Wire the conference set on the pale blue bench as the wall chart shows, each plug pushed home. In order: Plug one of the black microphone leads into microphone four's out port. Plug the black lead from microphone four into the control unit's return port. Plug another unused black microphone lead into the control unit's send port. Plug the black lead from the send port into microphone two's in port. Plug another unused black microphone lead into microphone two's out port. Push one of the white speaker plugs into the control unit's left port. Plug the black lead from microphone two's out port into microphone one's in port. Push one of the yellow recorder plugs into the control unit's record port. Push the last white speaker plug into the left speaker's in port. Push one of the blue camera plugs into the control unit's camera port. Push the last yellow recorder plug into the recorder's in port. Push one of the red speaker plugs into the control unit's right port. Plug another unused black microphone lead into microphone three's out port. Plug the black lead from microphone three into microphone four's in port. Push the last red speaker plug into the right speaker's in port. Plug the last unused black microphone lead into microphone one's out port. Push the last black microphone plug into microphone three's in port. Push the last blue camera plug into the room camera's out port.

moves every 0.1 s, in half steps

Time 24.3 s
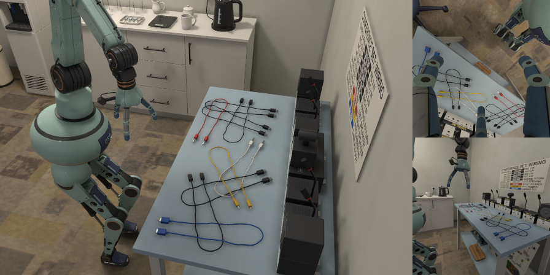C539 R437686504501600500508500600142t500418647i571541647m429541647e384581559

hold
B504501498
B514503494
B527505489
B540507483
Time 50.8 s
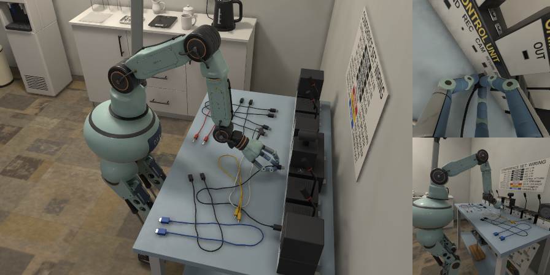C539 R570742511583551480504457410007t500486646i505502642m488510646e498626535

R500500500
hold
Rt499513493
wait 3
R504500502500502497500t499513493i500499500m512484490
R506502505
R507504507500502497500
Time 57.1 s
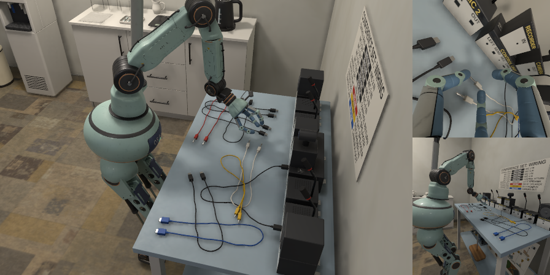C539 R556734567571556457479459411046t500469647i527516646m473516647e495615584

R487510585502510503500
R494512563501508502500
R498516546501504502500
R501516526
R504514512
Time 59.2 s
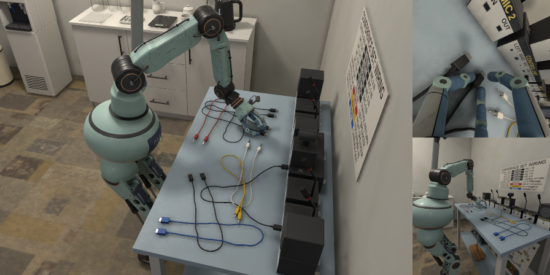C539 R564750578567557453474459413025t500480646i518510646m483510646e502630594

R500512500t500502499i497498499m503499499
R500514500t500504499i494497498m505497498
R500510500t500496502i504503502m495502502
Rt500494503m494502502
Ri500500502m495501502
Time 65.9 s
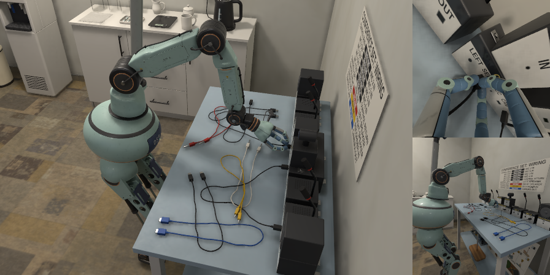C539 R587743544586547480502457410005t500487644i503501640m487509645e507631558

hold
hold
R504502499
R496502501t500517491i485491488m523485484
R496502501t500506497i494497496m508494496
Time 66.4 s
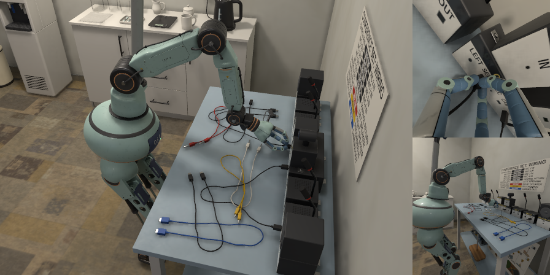C539 R586743544586547480502457410005t500486644i503501640m488509645e507630558

Rt500499500i501500500m499500500
R498502501t500497500i502501500m497501500
Rt500496500i504502500m496501500
hold
Rm498500500
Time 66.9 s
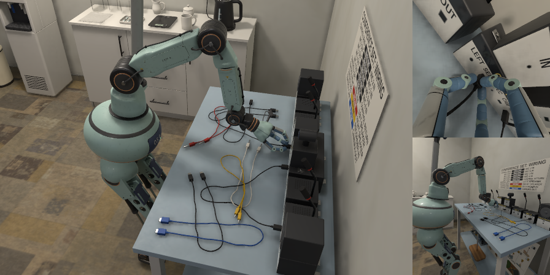C539 R586743544586547480502457410014t500482645i506503640m484511645e507631558

Ri507504502m499500500
Rt500497501i510506504m498501501
Rt500496502i511506505m497501501
Rt500494502i510506504m495502501
R494496502
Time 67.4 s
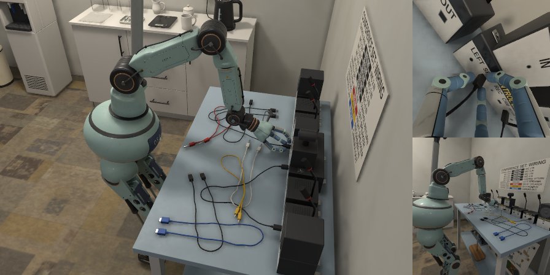C539 R586743544586547480502457410029t500477646i518510646m480512646e507631558

R487494502t500494500i507504501m494502500
R479488505i505503501
R470484509t500495500i506504501m495502500
R462476522501502502500t500496500m497502500
R458472540501506502500i503502500
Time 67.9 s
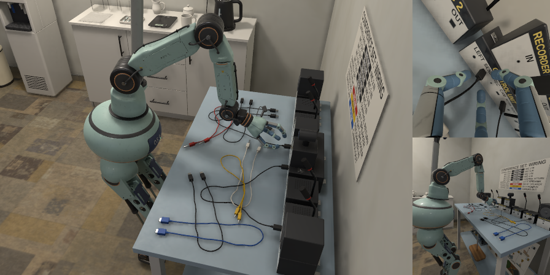C539 R578739548586547479502458409044t500470646i526515647m474515646e504625560

R455472567501514504500
R457480587500522507500
R463486593501524509500
R471492590501524509500
R475496589501526509500
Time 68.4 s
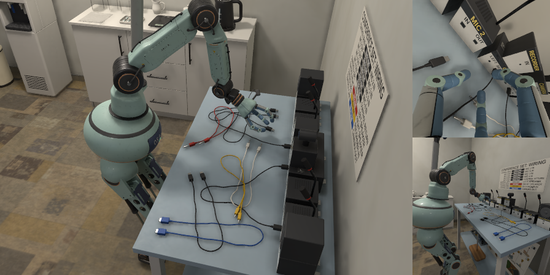C539 R567734571577553464487459410046t500469646i527516647m474515646e498618580

R478498590500524507500
R478504587502520506500
R483508576502516506500
R492514557501512504500
R496518542
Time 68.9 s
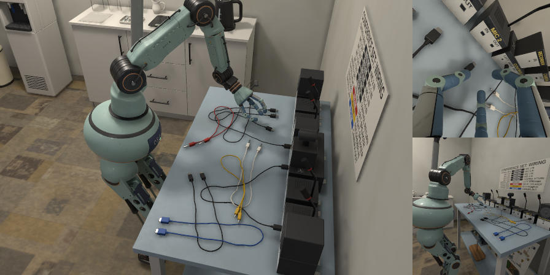C539 R563737591568557454475459412046t500469646i527516647m474515646e494620598

R499518523
R503514508
R503510500
R503506500
hold
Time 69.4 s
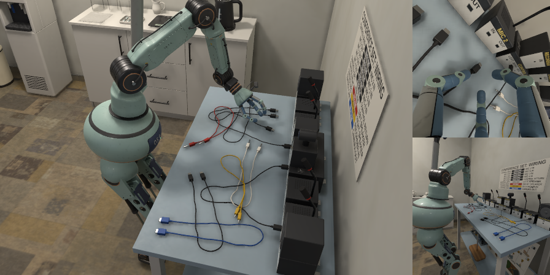C539 R563740593568557454475459412046t500469646i527516647m474515646e495623601

R502500499
hold
hold
hold
R511500492500502500500t500502500i497498500m502499500
R526502484500504500500t500506499i492495498m508496498
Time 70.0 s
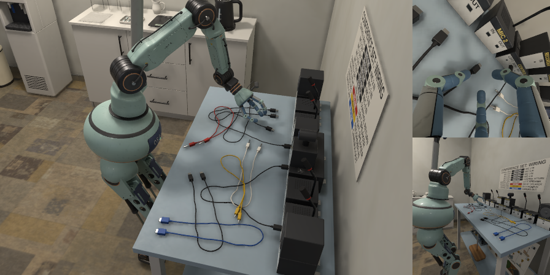C539 R564740592567557453474459413045t500469646i526515647m474515646e496623600

R540508476500504500500t500504500i496498500m504498500
R543516474500506500500t500501500i498499500m502499500
R532530479500506500500t500506499i493496498m507496498
R516538491500504500500t500504501i497498501m503498501
R506538498500502500500i497498501
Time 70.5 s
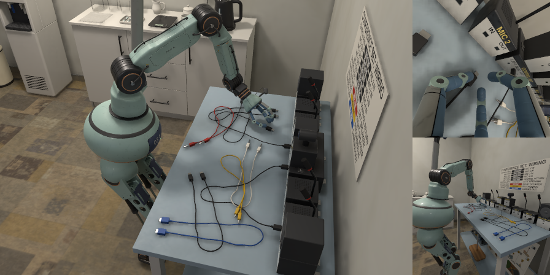C539 R573746586565557450470459414028t500477646i518511645m482511645e501631598

R500530500t500499501i501501501m498501501
R500518500t500505498i493496497m506496497
R500512500t500501500i499500500m501500500
R500512500t500505498i494497498m505497498
R500514500t500508497i491495496m509495496
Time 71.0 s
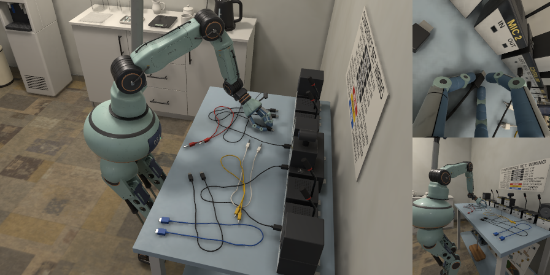C539 R573751586565557450470459414022t500480646i516509646m484510645e503635599

R500512500t500499501i503501501m498501501
hold
Rt500493504m494501503
Rt500494503i498499502m496500502
Ri497498500
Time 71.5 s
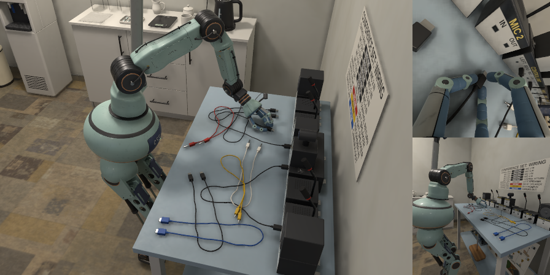C539 R573752587565557450470459414020t500484645i517510647m485511646e503636599

R500508500t500495502i495498500
Rt500499501i496498498m501497500
Rt500505498i490494494m508493495
Rt500510496i485491490m515489491
Rt500511495i486492490m515489490
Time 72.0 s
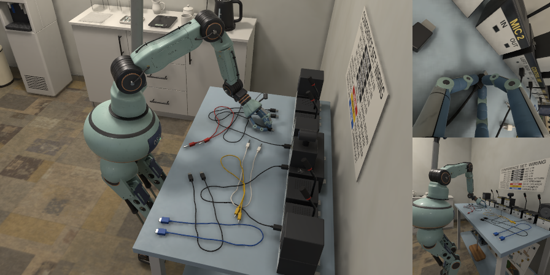C539 R573752587565557450470459414009t500486644i506504642m487510645e503636599

Ri491495494m515488491
hold
Ri491495495m514488491
hold
R499496498t500509496i492496496m512489492
R499480498t500508497i493496497m511489493
R500458500500492500500t500505498i497499499m508491495
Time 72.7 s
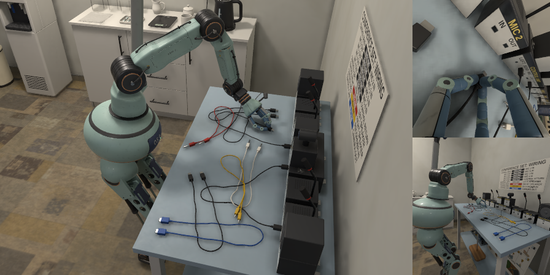C539 R573750586565557450470459414007t500486645i504502641m488510645e503635599

R501438502498478497500t500503498i502502501m505493497
R511442505497468495500t500502499i504503502m503494498
R530464511498460494500t500501500i505503503m501495499
R544488510498460494500t500506497i499499499m505493496
R547508501498468494500t500512494i491494494m512490492
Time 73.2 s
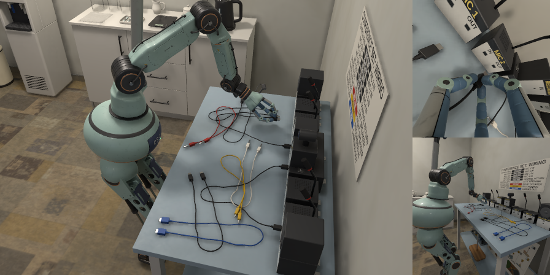C539 R579739589579553470494458410012t500484646i508505644m487509645e500625591

R544516493499478496500t500516492i486492490m517488489
R539518492500486497500t500515492m517487489
R530514493i491495494
R521510495t500512494i495496497m514488491
R513504498500498500500t500509495i498498499m511490493
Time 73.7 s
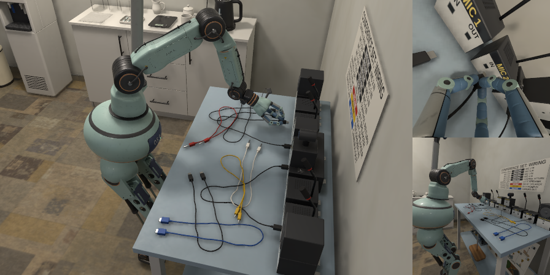C539 R589742587583551479503457410006t500486645i503502641m487509645e505631587

R506502498
R503502498
Rt500510495m510490493
hold
hold
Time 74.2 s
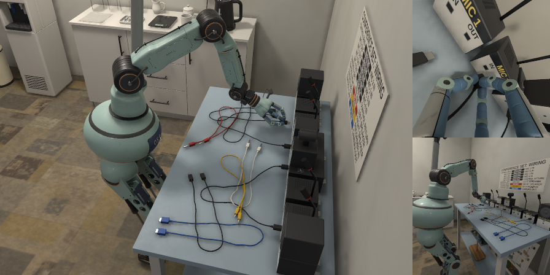C539 R590743587583551479504457410007t500485645i504502641m487509645e505631587

R503500500500500497500
R507502503500500493500
R510504503501500492500
R511504502501500492500
R510504500501500492500
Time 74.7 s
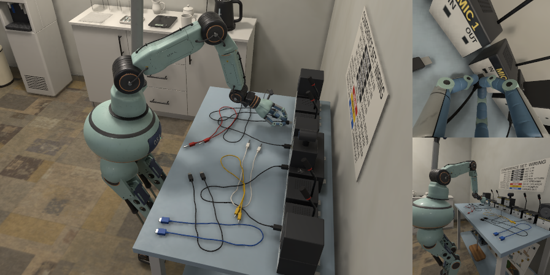C539 R592743587586546480501458409007t500485645i504502641m487509645e506634587

R510502497i499498499m510489493
R510500497
R510500497
R510500497
R510500497t500511494i498498499m511488492
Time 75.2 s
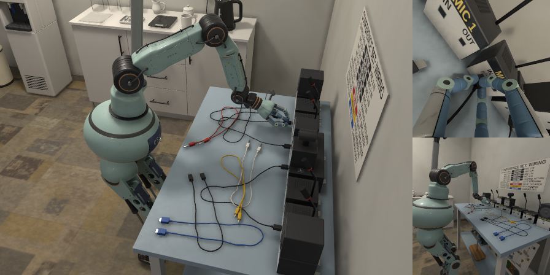C539 R594743587587545480501458409007t500485645i504501641m487509645e507636587

R512500496t500514492i495496497m514486490
R510500497t500516491i493495495m516485488
hold
R500500500i494495496
hold
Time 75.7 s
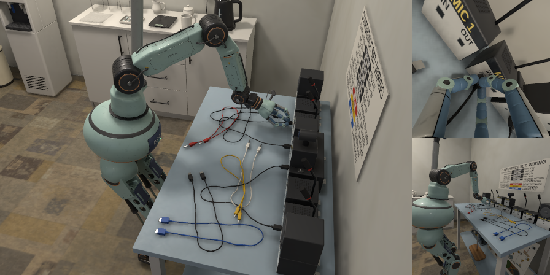C539 R595743587587545480501458409006t500486645i504501641m487508645e507636586

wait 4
Rt499516491
Rt499517490i493495495m518484487
Rt499518490i492494495
Rt499518490
R504502499m518484486
R507502500t499518489
R509502499t499520487i490493492m521482483
R513502498t499523485i487491489m524481480
R517502496t499525484i485489487m527479477
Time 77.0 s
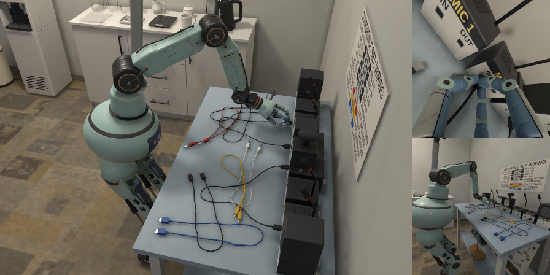C539 R596743587587545480500458409005t500486644i503501640m487508645e507636586

R519502496t499524484
R521504495t499524484i486490488
Rt499524484
Rt500522486i481490483m529483476
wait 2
R502504499
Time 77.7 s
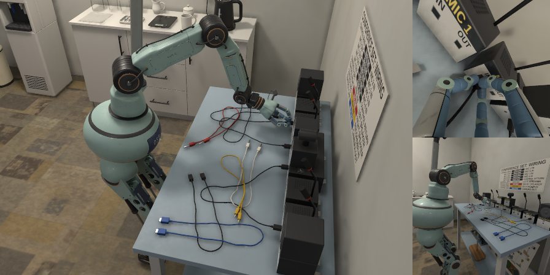C539 R597743586587545480501458409005t500486644i502501640m488509644e508636586

R491504501t500517490i485492488m522486484
R491504501t500506497i494497496m508494496
Rt500499500i501500500m499500500
Rt500497500i502501500m497501500
Rt500496500i504502500m496501500
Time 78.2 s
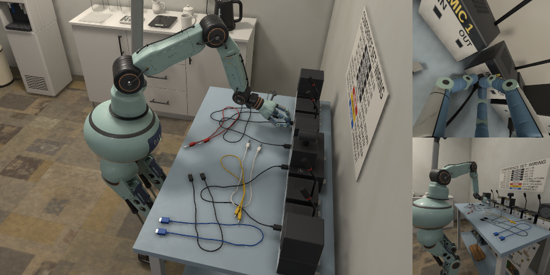C539 R596743586587544480500458409009t500484645i504502641m486510645e508636586

Ri503502500
Rm498500500
Ri507504502m498500500
R498498501t500495501i512507504m496502501
R494496502t500494502i512507505m495502501
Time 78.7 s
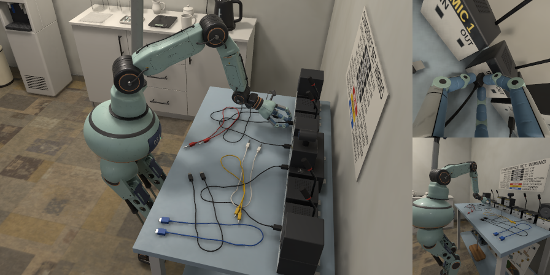C539 R595743587587545480501458409023t500479645i514508643m482511646e507636586

R490494503t500492502i512507504m493503501
R481488504t500494501i508505503
R471482508t500494500i508505501m494503500
R460476519498500501500t500496500m496502500
R453472534500500503500t500497500
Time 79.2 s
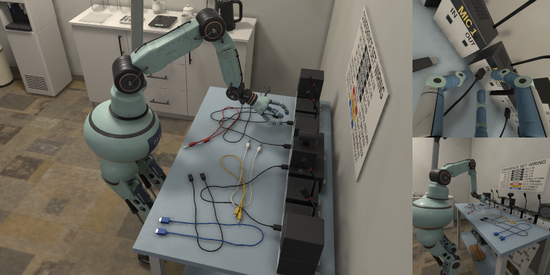C539 R588739590587545480501458409044t500470646i526515646m474515646e504631588

R445472561500502507500
R443476585501502512500
R445484601500502514500
R452492601500500514500
R462500591501500512500
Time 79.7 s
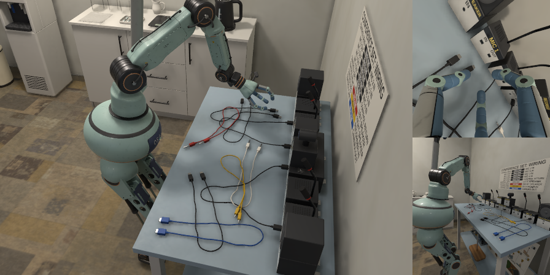C539 R573734614582554480505459409046t500469646i527515646m473515646e494622601

R472506574501502509500
R482514557
R494518539500500503500
R501518522
R503516508
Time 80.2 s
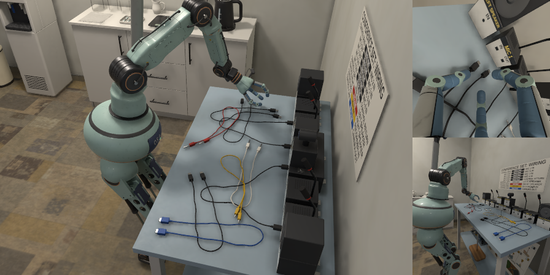C539 R570739626579557479506459409046t500469646i527515646m473515646e492625610

R504510502
R503504500
hold
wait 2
R515502497t500502500i498499500m502499500
R533504494t500506498i493496498m507496498
